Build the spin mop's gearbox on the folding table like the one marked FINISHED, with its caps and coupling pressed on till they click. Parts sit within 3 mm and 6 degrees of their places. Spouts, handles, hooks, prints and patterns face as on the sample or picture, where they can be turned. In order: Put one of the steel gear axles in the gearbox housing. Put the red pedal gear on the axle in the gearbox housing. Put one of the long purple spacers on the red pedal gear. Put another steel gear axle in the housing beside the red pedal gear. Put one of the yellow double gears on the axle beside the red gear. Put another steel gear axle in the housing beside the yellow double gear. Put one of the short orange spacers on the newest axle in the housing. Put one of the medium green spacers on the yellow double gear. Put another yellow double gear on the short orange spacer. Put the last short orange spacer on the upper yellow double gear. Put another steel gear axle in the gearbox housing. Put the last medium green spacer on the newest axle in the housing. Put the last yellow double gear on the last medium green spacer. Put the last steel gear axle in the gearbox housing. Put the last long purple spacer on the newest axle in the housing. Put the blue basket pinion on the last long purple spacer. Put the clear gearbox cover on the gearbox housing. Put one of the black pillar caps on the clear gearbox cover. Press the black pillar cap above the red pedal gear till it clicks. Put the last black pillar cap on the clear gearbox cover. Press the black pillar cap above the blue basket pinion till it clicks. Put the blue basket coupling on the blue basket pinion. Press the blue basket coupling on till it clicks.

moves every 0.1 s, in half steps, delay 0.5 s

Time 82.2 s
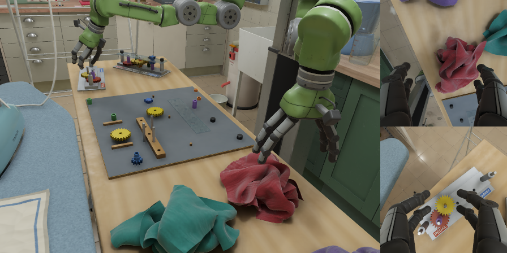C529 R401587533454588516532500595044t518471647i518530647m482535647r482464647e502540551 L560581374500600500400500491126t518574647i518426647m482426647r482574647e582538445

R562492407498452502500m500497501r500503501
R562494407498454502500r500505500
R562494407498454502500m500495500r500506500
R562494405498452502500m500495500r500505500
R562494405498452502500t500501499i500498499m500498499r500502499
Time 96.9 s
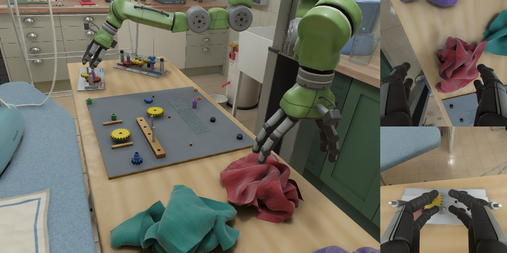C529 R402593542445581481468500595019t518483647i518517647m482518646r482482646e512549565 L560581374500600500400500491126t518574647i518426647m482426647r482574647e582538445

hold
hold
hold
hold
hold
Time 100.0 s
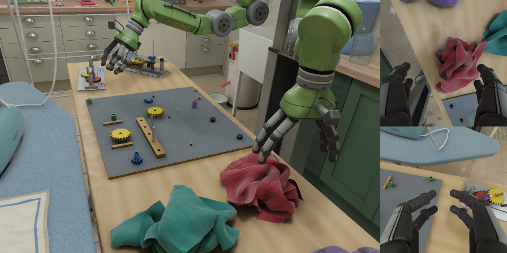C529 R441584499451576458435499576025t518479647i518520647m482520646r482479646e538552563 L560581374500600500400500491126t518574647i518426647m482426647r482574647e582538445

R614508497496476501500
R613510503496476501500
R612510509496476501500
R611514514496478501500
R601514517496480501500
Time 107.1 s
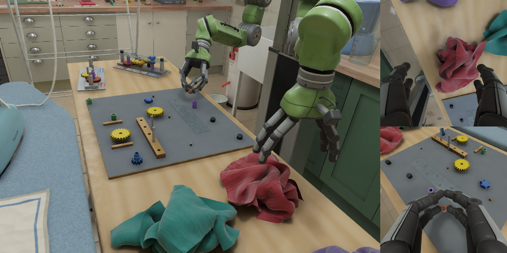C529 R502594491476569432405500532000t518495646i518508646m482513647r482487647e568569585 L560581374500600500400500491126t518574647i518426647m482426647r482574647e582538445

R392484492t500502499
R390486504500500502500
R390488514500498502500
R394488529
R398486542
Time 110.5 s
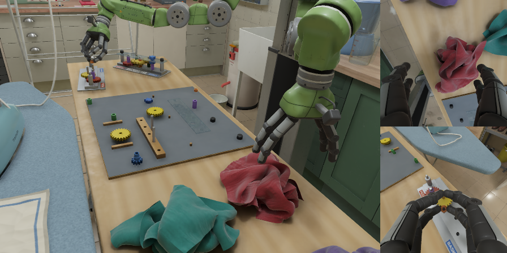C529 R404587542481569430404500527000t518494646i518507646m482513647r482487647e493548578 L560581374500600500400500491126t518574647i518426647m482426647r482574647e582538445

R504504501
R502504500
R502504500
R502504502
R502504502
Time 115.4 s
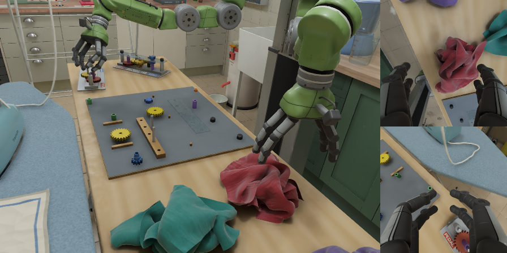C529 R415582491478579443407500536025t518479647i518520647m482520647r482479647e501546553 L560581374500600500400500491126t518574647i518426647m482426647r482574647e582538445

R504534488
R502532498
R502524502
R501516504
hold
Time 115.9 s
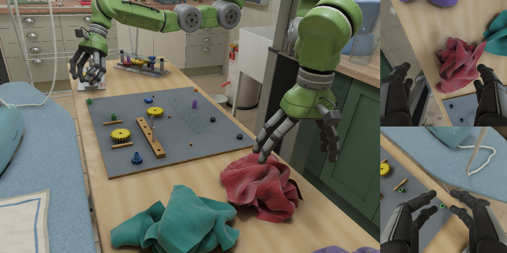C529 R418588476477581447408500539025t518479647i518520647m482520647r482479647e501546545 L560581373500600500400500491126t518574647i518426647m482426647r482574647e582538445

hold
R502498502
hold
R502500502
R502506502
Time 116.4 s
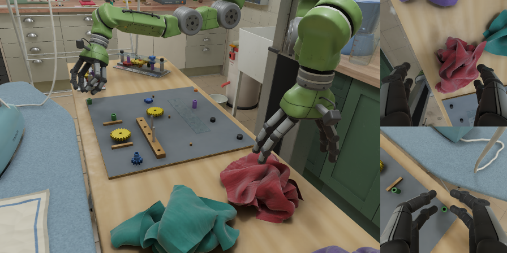C529 R418594476477581447408499539025t518479647i518520647m482520647r482479647e502548545 L560581374500600500400500491126t518574647i518426647m482426647r482574647e582538445

R502512502
R501520504
R501524504
R501524504
R502520502
R502512502498500500500
R502506502
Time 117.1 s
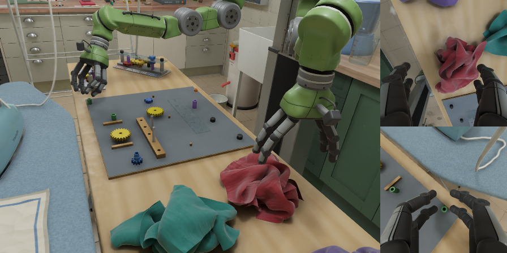C529 R418596476477581447408499539025t518479647i518520647m482520647r482479647e502549545 L560581374500600500400500491126t518574647i518426647m482426647r482574647e582538445

R502504502
hold
hold
Rt500504500i500497500m500497500r500503500
Rt500506500i500494500m500495500r500505500
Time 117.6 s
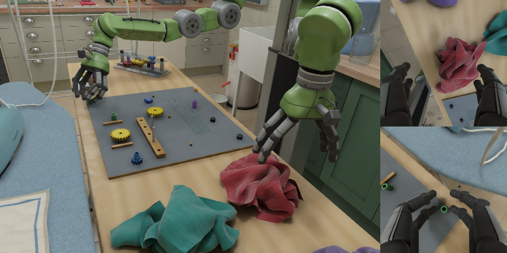C529 R418601476477581446408500539025t518479647i518520647m482520647r482479647e502551545 L560581373500600500400500491126t518574647i518426647m482426647r482574647e582538445

Rt500506500m500495500r500505500
Rt500506500i500494500m500495500r500505500
Rt500506500i500494500m500495500r500505500
Rt500506500i500494500m500495500r500505500
Rt500506500i500494500m500499500r500501500
Rt500506500i500494500
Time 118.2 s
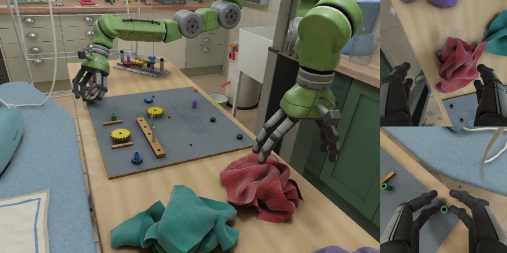C529 R418602476477581446408500539017t518484647i518517647m482517647r482482647e502551545 L560581374500600500400500491126t518574647i518426647m482426647r482574647e582538445

Rt500501499i500498499m500496499r500503499
Rt500503498i500494497m500490497r500509497
Rt500508495i500487493m500484493r500516493
Rt500513493i500482490m500478489r500522490
Rt500506497i500491496m500488495r500512495
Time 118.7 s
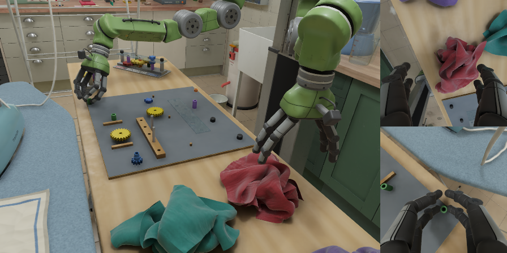C529 R418602476477581446408500539000t518493647i518509647m482514647r482486647e502551545 L560581374500600500400500491126t518574647i518426647m482426647r482574647e582538445

Rt500501500i500498499m500494498r500506498
Rt500500499i500499499
R501498504t500501499
hold
R501498504
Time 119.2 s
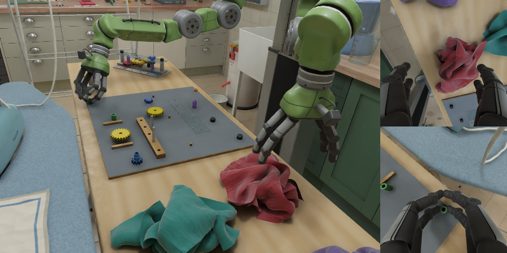C529 R418602476477581446408500539000t518495645i518506645m482512647r482487647e502551545 L560581374500600500400500491126t518574647i518426647m482426647r482574647e582538445

hold
Ri500497499
hold
R502494502t500502500
R502488502
R501478506
R498468510t500502499
R494460521500498500500
R490458537
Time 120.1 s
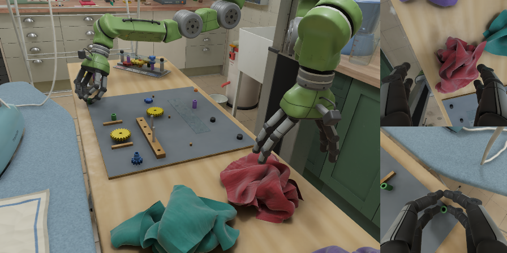C529 R418602476477581446408500539000t518493646i518507646m482513647r482487647e502551545 L560581374500600500400500491126t518574647i518426647m482426647r482574647e582538445

R485458556500496500500
R480460572500494500500
R476462583500494500500
R472462593500494498500
R469464598500492498500
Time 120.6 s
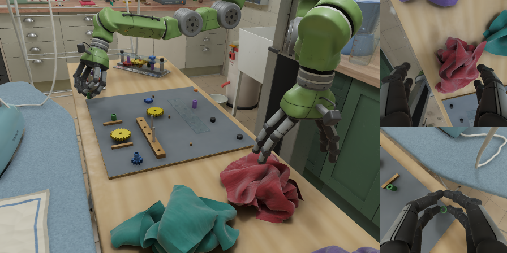C529 R418595479477581446408500539000t518494646i518507646m482513647r482487647e501548547 L560581373500600500400500491126t518574647i518426647m482426647r482574647e582538445

R469468602500492500500
R471472599500494500500
R474476593500494500500
R476482583500494500500
R480490574500494500500
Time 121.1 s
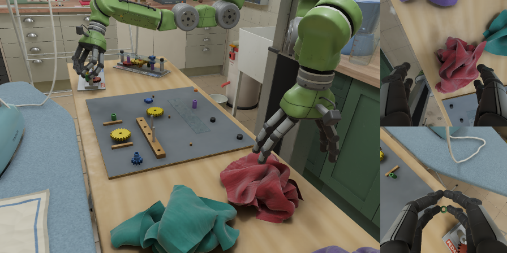C529 R411585499480581445406500534000t518494646i518507646m482513647r482487647e497543556 L560581374500600500400500491126t518574647i518426647m482426647r482574647e582538445

R484500562
R486510548502496500500
R493520531
R497526518
R501528506
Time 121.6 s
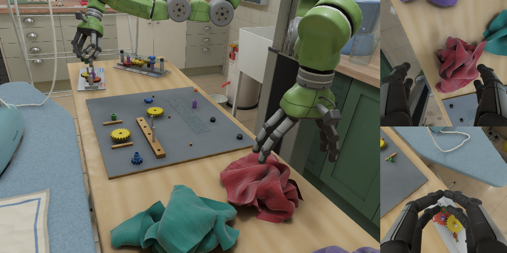C529 R404579522483581444404500529000t518494646i518507646m482513647r482487647e490538566 L560581374500600500400500491126t518574647i518426647m482426647r482574647e582538445

R502520502
R504510501
hold
R502498500
hold
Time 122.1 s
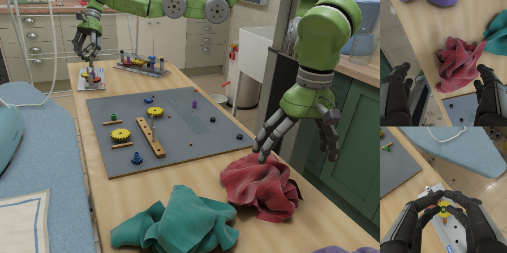C529 R401584531485581444403500526000t518494646i518507646m482513647r482487647e488538569 L560581374500600500400500491126t518574647i518426647m482426647r482574647e582538445

hold
hold
hold
R502498500
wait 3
R502502500
R502504500
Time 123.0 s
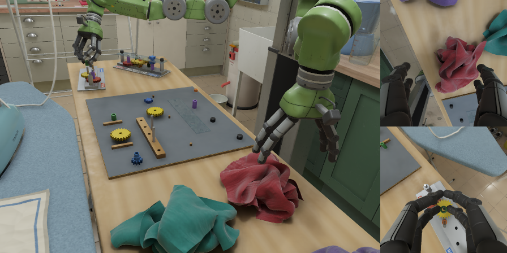C529 R401586531485581444404500526000t518494646i518507646m482513647r482487647e488539569 L560581374500600500400500491126t518574647i518426647m482426647r482574647e582538445

R502504500
R502504500
R502504500
R502506502
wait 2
R504498501
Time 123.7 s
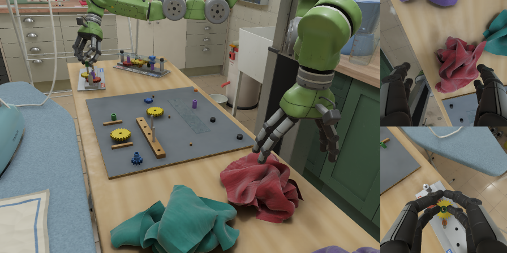C529 R401587531485581444404500526000t518494646i518507646m482513647r482487647e488539569 L560581374500600500400500491126t518574647i518426647m482426647r482574647e582538445

hold
hold
hold
R502504502
R502512502
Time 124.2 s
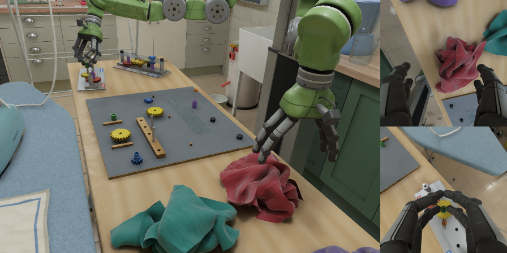C529 R401588531485581444404500526000t518494646i518507646m482513647r482487647e488539569 L560581374500600500400500491126t518574647i518426647m482426647r482574647e582538445

R502518500
R502518500
R502518500
R502516502
R502512502
R502506502
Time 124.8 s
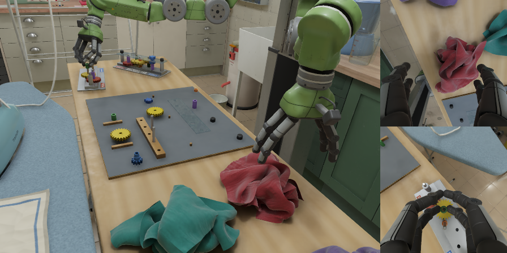C529 R401590531485581444404500526000t518494646i518507646m482513647r482487647e488540569 L560581374500600500400500491126t518574647i518426647m482426647r482574647e582538445

Rt500498500i500501500m500497499r500504499
Rt500492500i500507500m500502499r500498499
Rt500488501i500512501m500506500r500495500
R502498500r500494500
Rm500505500
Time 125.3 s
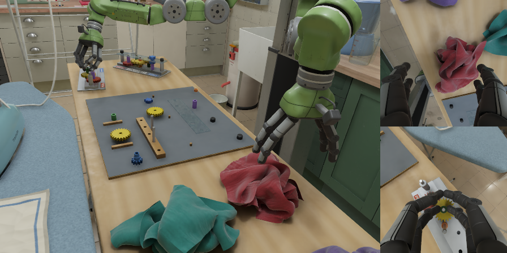C529 R401594531485581444404500526000t518494646i518507646m482513647r482487647e488542569 L560581374500600500400500491126t518574647i518426647m482426647r482574647e582538445

Rt500498500m500502500r500498500
hold
hold
hold
R502490500
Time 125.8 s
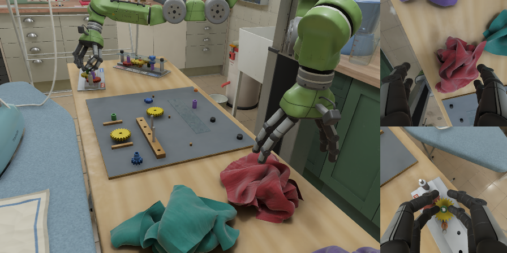C529 R401594531485581444404500526021t518482647i518518647m482519647r482481647e488542569 L560581374500600500400500491126t518574647i518426647m482426647r482574647e582538445

R504478501
R504466501
R507462497
R518462487502498498500
R533468473507498497500t500498500i500503500m500502500r500498500
R550478456511496498500t500492500i500508500m500508500r500492500
R564484444513496496500t500487500i500513500m500513500r500487500
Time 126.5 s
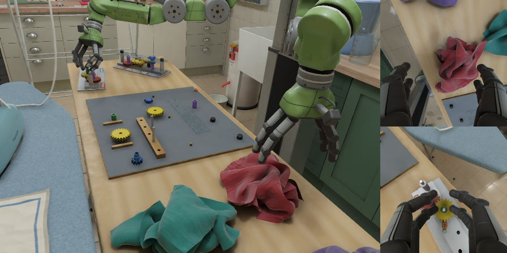C529 R401591531484581444404500526022t518481647i518519647m482519647r482481647e489541569 L560581374500600500400500491126t518574647i518426647m482426647r482574647e582538445

R576492434517494495500t500484500i500517500m500517500r500483500
R581494426519494495500t500487500i500514500m500514500r500486500
R586500423519494495500
R585502425519494495500
R585506425519494495500r500499500
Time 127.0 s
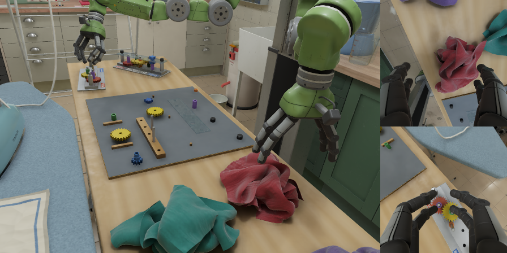C529 R411584522487585449403500524037t518473647i518526647m482526647r482474647e495540564 L560581374500600500400500491126t518574647i518426647m482426647r482574647e582538445

R584506425519494495500
R584506425517494495500
R584506425517494495500
R585508425519494495500
R585508427519494495500
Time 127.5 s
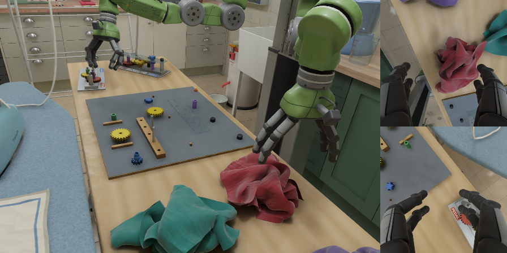C529 R430584505492593463402499520063t518461647i518539647m482539647r482461647e508541553 L560581374500600500400500491126t518574647i518426647m482426647r482574647e582538445

R583510427519494497500
R579512430517494497500
R576516436517494497500
R566514444514496498500
R557518453511496498500
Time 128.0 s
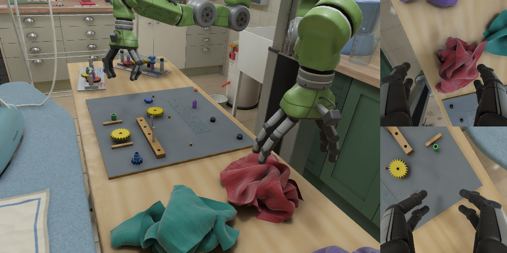C529 R452587485496598479401500515063t518460647i518539647m482540647r482461647e516539542 L560581374500600500400500491126t518574647i518426647m482426647r482574647e582538445

R547518461509496497500
R535520471506498499500
R526520480504498499500
R516520490
R507512497500500500500
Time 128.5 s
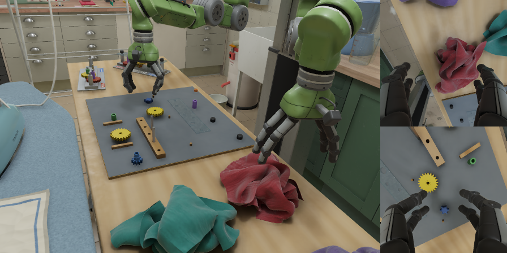C529 R471590468499600495401499511063t518460647i518540647m482540647r482461647e521536531 L560581373500600500400500491126t518574647i518426647m482426647r482574647e582538445

R502508502
R502500502500500500500
hold
hold
hold
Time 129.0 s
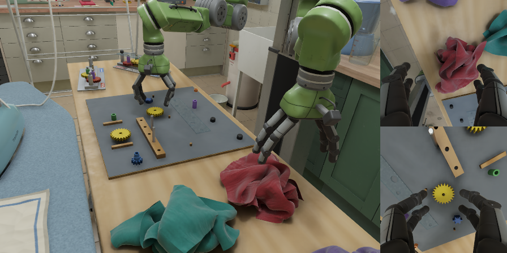C529 R478596462500600500400500509063t518460647i518540647m482540647r482461647e522536526 L560581373500600500400500491126t518574647i518426647m482426647r482574647e582538445

hold
R499500504
hold
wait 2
R501504504500508500500e498508498
R501512504500516500500
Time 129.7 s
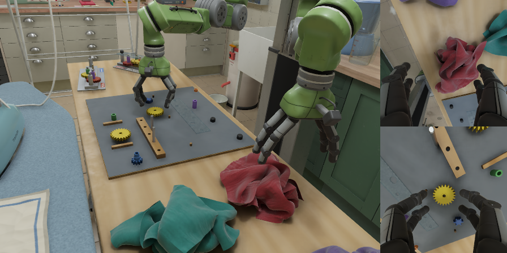C529 R478596462500600500400500509063t518460647i518540647m482540647r482461647e522536526 L560581373500600500400500491126t518574647i518426647m482426647r482574647e582538445

R499522504500518500500
R500524502500516502500
R502524502
R502518502
R502512502
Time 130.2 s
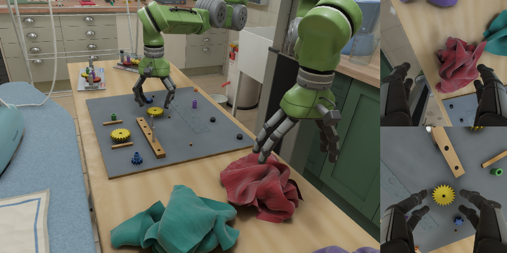C529 R478598462500600500401500516063t518460647i518540647m482540647r482461647e522538526 L560581373500600500400500491126t518574647i518426647m482426647r482574647e582538445

R502508502
R502504502
hold
hold
Rt500503500i500497500m500497500r500503500
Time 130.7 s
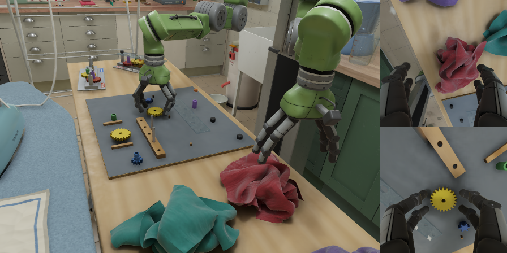C529 R478603462500600500402500521063t518460647i518540647m482540647r482461647e522540526 L560581373500600500400500491126t518574647i518426647m482426647r482574647e582538445

Rt500505500i500495500m500495500r500505500
Rt500505500i500495500r500505500
Rt500505500i500495500m500495500r500505500
Rt500505500i500495500m500495500r500505500
Rt500505500i500495500m500495500r500505500
Rt500506500i500495500m500494500r500505500
Rt500506500i500494500m500494500r500506500
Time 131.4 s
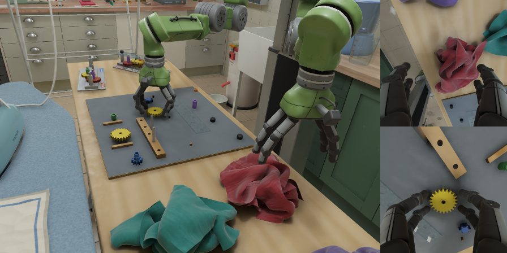C529 R478604462500600500402500521054t518465647i518535647m482535647r482465647e522540526 L560581373500600500400500491126t518574647i518426647m482426647r482574647e582538445

Rt500501500i500494500m500499500r500506500
Rt500504499i500495499m500494499r500505499
Rt500509497i500487496m500486496r500512496
Rt500515495i500480493m500479493r500519493
Rt500515495i500479493m500479493r500520493
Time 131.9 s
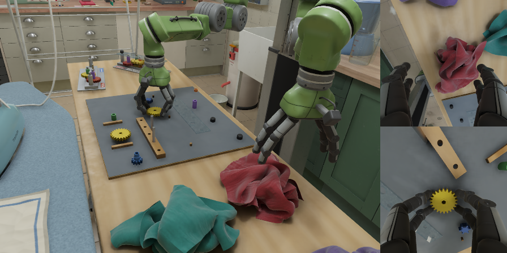C529 R478604462500600500402500521042t518472647i518530647m482530647r482471647e522540526 L560581373500600500400500491126t518574647i518426647m482426647r482574647e582538445

hold
Rr500519494
hold
hold
R502490502
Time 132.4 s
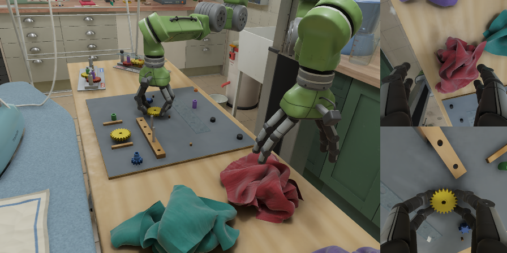C529 R478604462500600500402500521039t519473646i518528646m482528646r482473646e522540526 L560581374500600500400500491126t518574647i518426647m482426647r482574647e582538445

R499482504e498498500
R494472509e496502501
R489466518e493496505
R475464530e488490512
R462468546500502500500e483490517
R449472561e480494525
R440472571
R434476578
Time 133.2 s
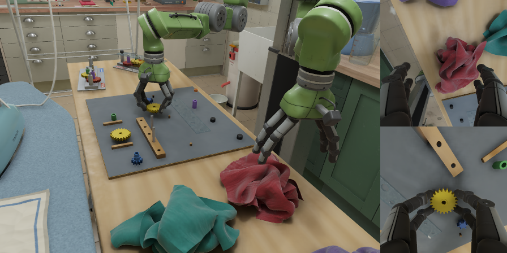C529 R477599464499600500402500521039t519473646i518528646m482528646r482473646e522540527 L560581373500600500400500491126t518574647i518426647m482426647r482574647e582538445

R429478584500502500500
R425480585
R425484587
R425484587502502500500
R425484587e457492525
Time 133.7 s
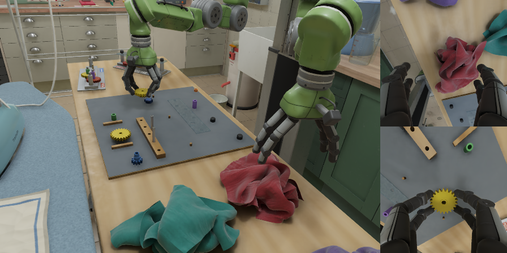C529 R463592479500600500402500522039t519473646i518528646m482528646r482473646e517538534 L560581374500600500400500491126t518574647i518426647m482426647r482574647e582538445

R425484587e455496525 Le498500498
R425484587500502500500
R425484587
R427486587
R427488585500502502500
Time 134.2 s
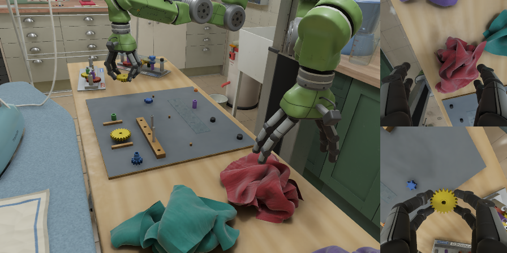C529 R441588503500600500403500524039t519473646i518528646m482528646r482473646e508536542 L560581374500600500400500491126t518574647i518426647m482426647r482574647e582538445

R427490583
R434494578
R441498571
R449502561502502502500
R457506550
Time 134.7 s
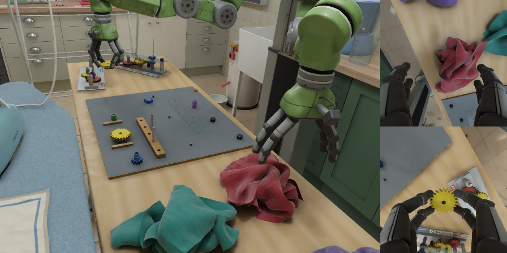C529 R421584525501600499403501525039t519473646i518528646m482528646r482473646e495532550 L560581374500600500400500491126t518574647i518426647m482426647r482574647e582538445

R467510539
R477514529
R487514516
R497512508
hold
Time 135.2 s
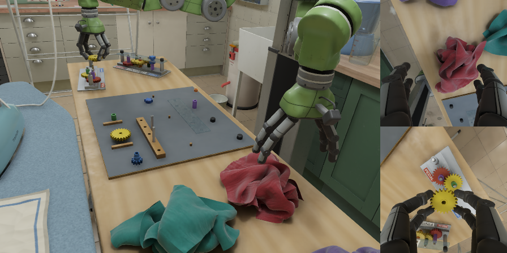C529 R407585541501600500403501526039t519473646i518528646m482528646r482473646e483527556 L560581374500600500400500491126t518574647i518426647m482426647r482574647e582538445

R504502503
hold
hold
hold
hold
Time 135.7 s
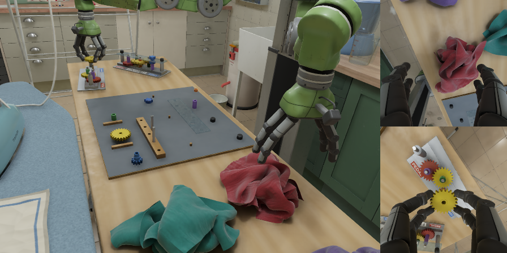C529 R404588544500600500403500526039t519473646i518528646m482528646r482473646e481528558 L560581374500600500400500491126t518574647i518426647m482426647r482574647e582538445

Re496506499 Le498498498
R504498499
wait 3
R502500502
R502504502
R504504503
